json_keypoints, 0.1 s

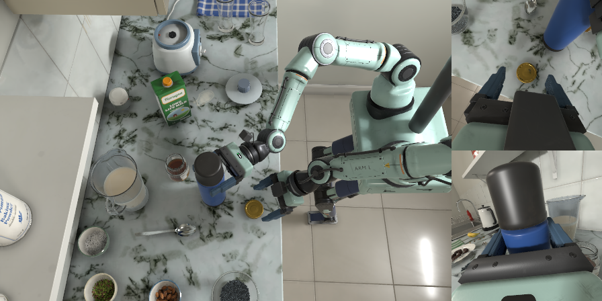R 547 271 188, 80 59 12, 60 -80 -1, 76. L 385 296 70, 63 18 -76, 25 -97 -2, 86. Camera 459 589 1092, 4 -41 -91, -100 -4 -2
{"right": {"points": [451.2, 199.8, 172.6, 518.3, 309.1, 188.2, 575.5, 232.1, 187.1]}, "left": {"points": [310.1, 274.7, 161.5, 398.7, 244.9, 69.5, 372.0, 347.2, 71.4]}}

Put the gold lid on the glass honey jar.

{"right": {"points": [450.9, 199.9, 161.3, 520.0, 305.8, 177.5, 571.8, 237.1, 177.2]}, "left": {"points": [326.3, 277.5, 130.7, 414.8, 246.9, 39.0, 387.3, 348.9, 39.2]}}
